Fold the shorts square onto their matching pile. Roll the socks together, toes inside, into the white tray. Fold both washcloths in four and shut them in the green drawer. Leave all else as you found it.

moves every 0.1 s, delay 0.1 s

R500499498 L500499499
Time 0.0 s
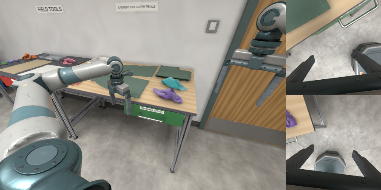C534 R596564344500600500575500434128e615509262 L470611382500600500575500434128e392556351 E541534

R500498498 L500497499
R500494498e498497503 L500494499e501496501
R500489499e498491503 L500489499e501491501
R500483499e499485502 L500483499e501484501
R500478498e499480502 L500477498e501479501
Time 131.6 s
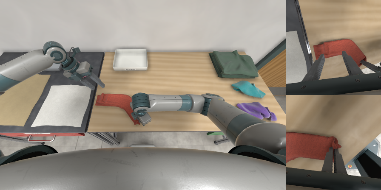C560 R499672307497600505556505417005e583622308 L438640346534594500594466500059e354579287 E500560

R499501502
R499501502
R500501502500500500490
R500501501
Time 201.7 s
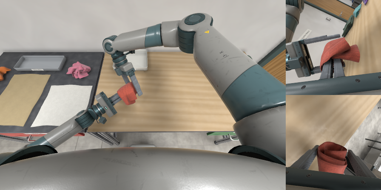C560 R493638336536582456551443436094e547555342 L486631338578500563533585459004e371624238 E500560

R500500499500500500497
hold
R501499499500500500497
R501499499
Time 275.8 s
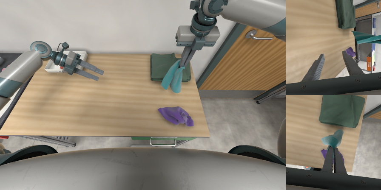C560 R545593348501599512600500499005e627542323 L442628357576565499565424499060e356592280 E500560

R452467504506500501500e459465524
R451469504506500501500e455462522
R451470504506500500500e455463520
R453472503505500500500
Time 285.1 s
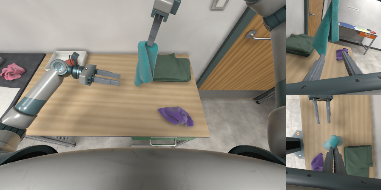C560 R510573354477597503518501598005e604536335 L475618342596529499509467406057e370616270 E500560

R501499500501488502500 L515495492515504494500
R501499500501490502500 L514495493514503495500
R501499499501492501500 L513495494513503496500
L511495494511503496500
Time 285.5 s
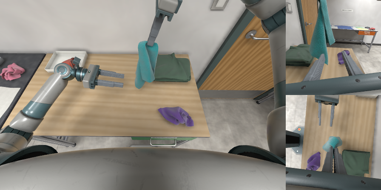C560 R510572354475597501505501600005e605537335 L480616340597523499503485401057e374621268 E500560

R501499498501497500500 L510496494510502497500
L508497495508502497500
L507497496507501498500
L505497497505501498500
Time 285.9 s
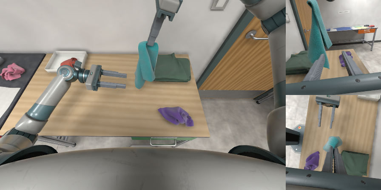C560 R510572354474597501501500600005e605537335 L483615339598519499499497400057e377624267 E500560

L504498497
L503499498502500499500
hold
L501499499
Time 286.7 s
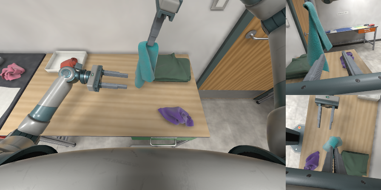C560 R510572354474597501501500600005e605537335 L484615338599517499499500400057e378625267 E500560

hold
hold
hold
hold
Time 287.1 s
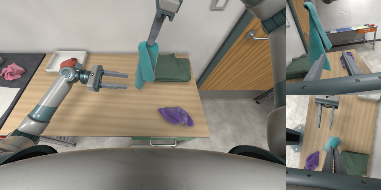C560 R510572354474597501501500600005e605537335 L484615338598517499499500400057e378625267 E500560

hold
hold
hold
hold
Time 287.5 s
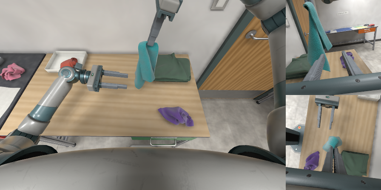C560 R510572354474597501501500600005e605537335 L484615338598517499499500400057e377625267 E500560

hold
hold
hold
hold
hold
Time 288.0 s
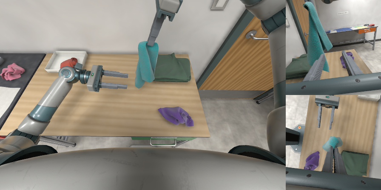C560 R510572354474597501501500600005e605537335 L484615338598517499499500400057e377625267 E500560

hold
hold
hold
hold
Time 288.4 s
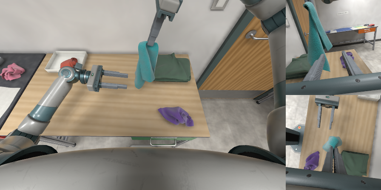C560 R510572354474597501501500600005e605537335 L484615338598517499499500400057e377625267 E500560

hold
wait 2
L502499499500500500497
L504499500499500500495
L506500500498500499500
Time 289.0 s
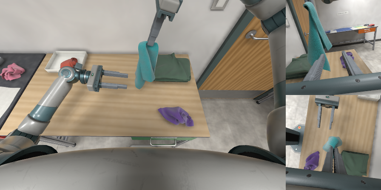C560 R510572354474597501501500600005e605537335 L484615338599517499499500400052e378625267 E500560

L509500501497500499496
L512500501496500498500
L514500502495499498496
L516501502494499498500
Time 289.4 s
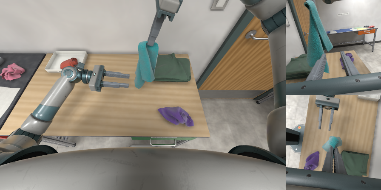C560 R510572354475597501501500600005e605537335 L487615339599516498499496400044e380626268 E500560

L516501503494499498496
L516500503494499498500
L515500502494499498497
L514500502495499498500
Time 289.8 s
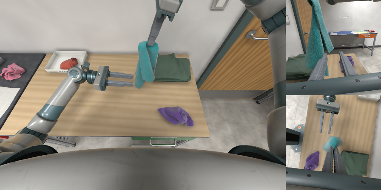C560 R510572354475597501501500600005e605537335 L493616340599513498500488401037e384628270 E500560

L512501502496499498500
L509500501497499499500
L506500500498500499500
hold
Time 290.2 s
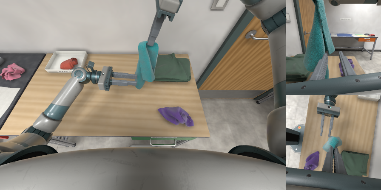C560 R510572354474597501501500600005e605537335 L496616341599511499501484401037e386629271 E500560

L502500499499500500500
hold
hold
hold
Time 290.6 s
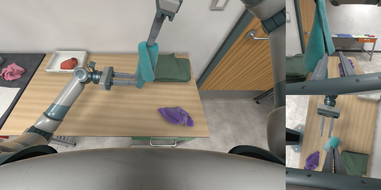C560 R510572354474597501501500600005e605537335 L496616341599511499501483402037e387630271 E500560

L501499499
L502499500
L505499500
L506500501
L508500501
L508500502
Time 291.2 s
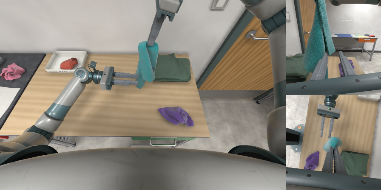C560 R510572354474597501501500600005e605537335 L498616342599511499501483402037e388630272 E500560

L508499502
L507499502
L506500501
L505500500
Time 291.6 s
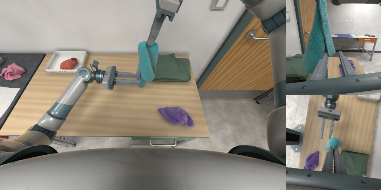C560 R510572354474597501501500600005e605537335 L501616343599511499501483402037e390631273 E500560

hold
hold
hold
hold
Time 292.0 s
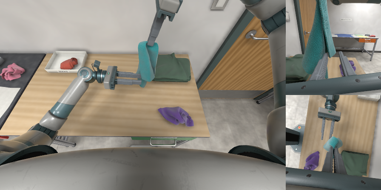C560 R510572354474597501501500600005e605537335 L501617343599511499501483402037e390631274 E500560

hold
hold
hold
hold
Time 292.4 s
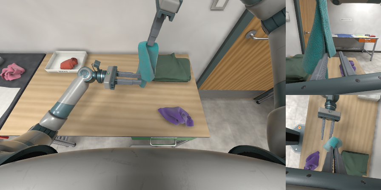C560 R510572354474597501501500600005e605537335 L501617343599511499501483402037e390631274 E500560

hold
L501499499
L503499499
L505499499
L508499498
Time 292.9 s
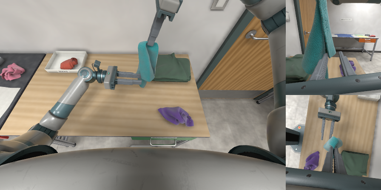C560 R510572354474597501501500600005e605537335 L502617343599511499501483402037e391631274 E500560

L509499498
L511499498
L511499498
L511499498
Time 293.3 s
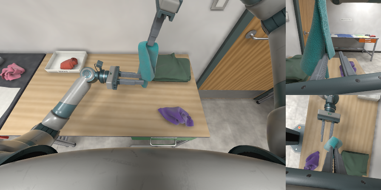C560 R510572354474597501501500600005e605537335 L505617343599511499501483402037e392632275 E500560

L510499498
L509498498
L507498498
L505499499
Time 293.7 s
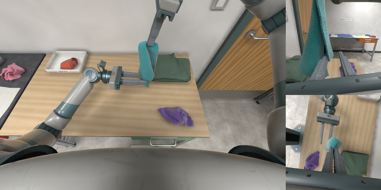C560 R510572354474597501501500600005e605537335 L508616342599511499501483402037e394632276 E500560

L503499499
hold
hold
hold
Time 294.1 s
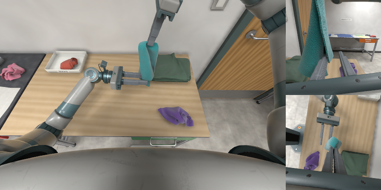C560 R510572354474597501501500600005e605537335 L509616342599511499501483402037e395632276 E500560

hold
hold
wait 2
L500499499500500500488
hold
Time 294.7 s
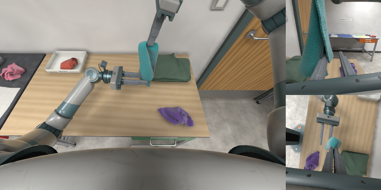C560 R510572354474597501501500600005e605537335 L509616342599511499501483402035e395632276 E500560

L501499500500500500487
hold
hold
L500500500500500500494
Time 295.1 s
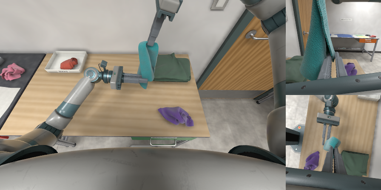C560 R510572354474597501501500600005e605537335 L509616342599511499501483402012e395632276 E500560

L500499500500500500494
hold
hold
hold
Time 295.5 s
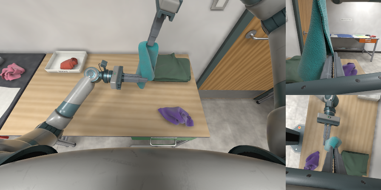C560 R510572354474597501501500600005e605537335 L509616343599511499501482402004e395632276 E500560

hold
hold
hold
hold
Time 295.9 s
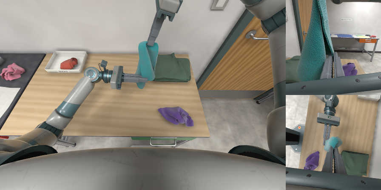C560 R510572354474597501501500600005e605537335 L509616343599511499501482402004e395632276 E500560

hold
hold
hold
hold
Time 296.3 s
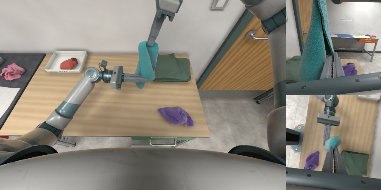C560 R510572354474597501501500600005e605537335 L509616343599511499501482402004e395632276 E500560

hold
hold
hold
hold
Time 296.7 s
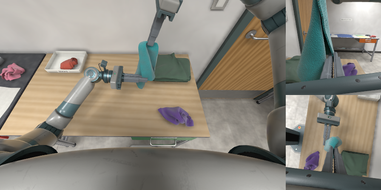C560 R510572354474597501501500600005e605537335 L509616343599511499501482402004e395632276 E500560

hold
hold
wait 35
R500500499 L499500499
R499500499 L497500499501500501500
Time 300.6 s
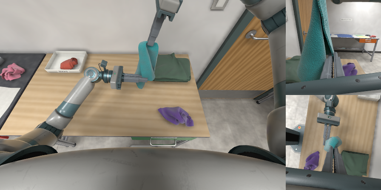C560 R510573354474597501501500600005e605537335 L509616343599511499501482402004e395632276 E500560

R498501499500500501500 L494501499501500503500
R497502498 L490502499501500504500e488492505
R497503498 L487502499501500505500
R496504499500499501500 L483503499501500507500
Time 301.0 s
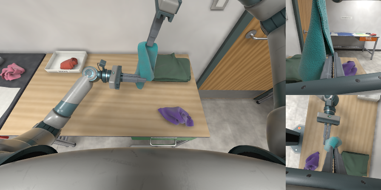C560 R509573354474596501502500600005e604538335 L506617343599515499501484401004e391630277 E500560

R495505499 L480503499501500508500
R494506499500500502500 L477504499501501509500
R493507499500500502500 L475504500501501510500
R493507499500500502500 L473504500501501512500
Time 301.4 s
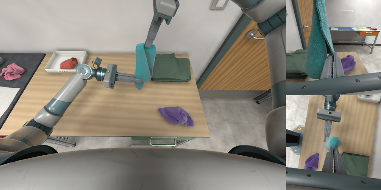C560 R507576354472596500501500600005e604540336 L497618343597526499503485401004e384625278 E500560

R492508499500500502500 L470503501502500513500
R491508498500500503500 L468502500502501514500
R491509498 L466501501502501514500
R491510498500499503500 L466500501502501515500
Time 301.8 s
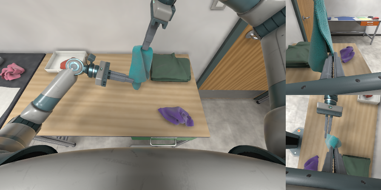C560 R504579354470595500502500600005e603543336 L488619344592539499504488401004e376617280 E500560

R490510499501499503500 L465499502502501515500
R490511499500500503500 L465498503502501516500
R489511499500500503500e498508501 L464497503502501517500
R489511499500500503500e497508501 L464495503502501517500
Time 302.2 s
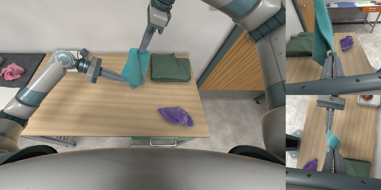C560 R501582354467594500501500600005e602546336 L475619345583556499505491401004e368607282 E500560

R489510499501500503500 L464494504502502517500
R489511498501500503500 L465492504501502517500
R489512498500500503500 L467491504501502518500
R490512499500499503500 L468490505502502518500
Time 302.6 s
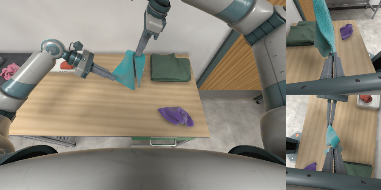C560 R497587354464593501502500600005e600549337 L463617347570571499505494400004e363597286 E500560

R490511499500499503500 L469489505502502518500
R490511499500500503500 L471488505502502517500
R489511499500500504500 L472486505501501517500
R489511498 L475486505501502517500
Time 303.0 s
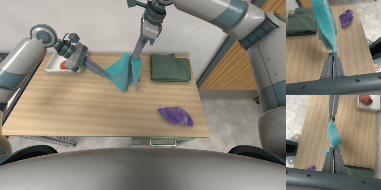C560 R492592354460592500501500600005e599553337 L451613349553585499504497400004e362588292 E500560

R490511499501500503500 L477486505501502517500
R490510499501500503500 L479486505501502516500
R491509499500500503500 L481486505501502515500
R492509498500500503500 L483486505501502515500e505477520
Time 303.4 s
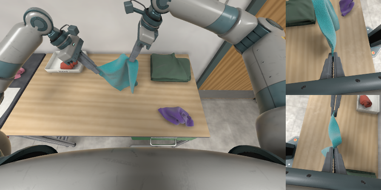C560 R488595354457590501501500600005e597557337 L444609351536593499502499400004e363582298 E500560

R492509499 L485486505501501514500e503472519
R492508499500499502500 L487487505501501513500e501468517
R493507499500499502500 L489488504500501512500e503472516
R494507499 L491488503500502511500e504476515
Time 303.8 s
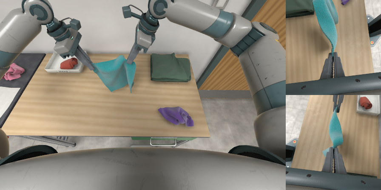C560 R486598354456590500501500600005e596560337 L440605353523597500501500400004e363572304 E500560

R495506498501500502500 L493489503500502510500e504480513
R495505498 L494490502501501508500e504481511
R496504498500500502500 L495492502501501507500e504484509
R497503498 L497493501500501506500e503486508
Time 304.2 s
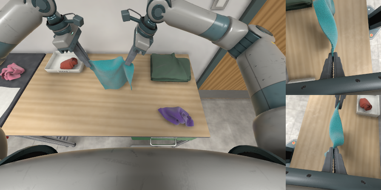C560 R484600354454589501501500600005e595562337 L437602354513599500499500400004e364565307 E500560

R498502499 L498495501e502487506
L499496500500500503500e501489504
hold
hold
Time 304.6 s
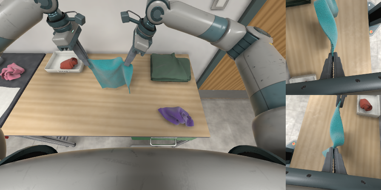C560 R483601354453588500501500600005e595563337 L436601355509600500499500400004e364561308 E500560

hold
hold
hold
hold
